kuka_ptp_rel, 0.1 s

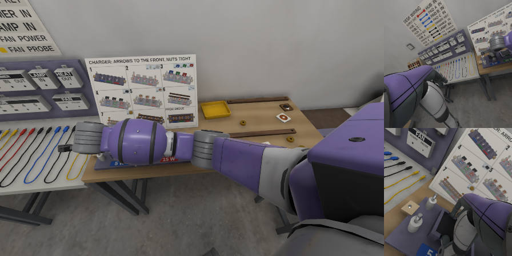R joints 72 4 -62 83 7 -97 82, 555 27 31, 0 4 -100, 90 -43 -1, 29, tips 16 17 107, 16 77 108, 7 45 63, -10 43 56. L joints 125 116 -46 138 112 -95 27, 240 360 377, 0 0 -100, -100 0 0, 96, tips 15 12 123, 21 -106 124, 4 -106 125, -13 -107 122. Torso joints 441. Base. Head -32 49. Camera 149 -41 502, 56 -35 -75, -53 -85 0

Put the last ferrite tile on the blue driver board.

R: GRIP(33.6)
R: SET_thumb({thumb_x -0.5, thumb_y -0.8, thumb_z 1.0})
R: SET_index({index_x -0.5, index_y 0.4, index_z 1.0})
R: SET_middle({middle_x 0.0, middle_y -0.5, middle_z 1.5})
R: SET_ring({ring_x 0.0, ring_y -0.5, ring_z 1.0})
